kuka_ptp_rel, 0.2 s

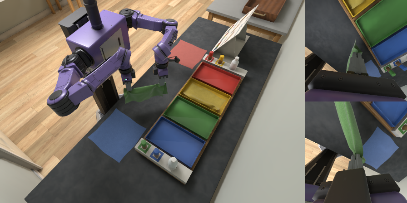R joints 111 55 87 137 -36 -118 82, 337 -158 1002, 8 -10 -99, 64 -76 12, 2. L joints 88 14 106 91 42 123 73, 480 -37 1002, 8 -10 -99, 64 -76 12, 2. Torso joints 709. Base. Camera 785 -632 1800, -30 48 -83, 87 50 -3

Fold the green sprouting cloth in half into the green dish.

R: PTP_REL {A1 1.37, A2 -2.80, A3 -1.33, A4 -0.93, A5 1.06, A6 -0.25, A7 7.90}
R: GRIP(4.7)
L: PTP_REL {A1 0.26, A2 -1.84, A3 -0.24, A4 -3.54, A5 1.46, A6 -2.40, A7 -6.65}
L: GRIP(0.9)
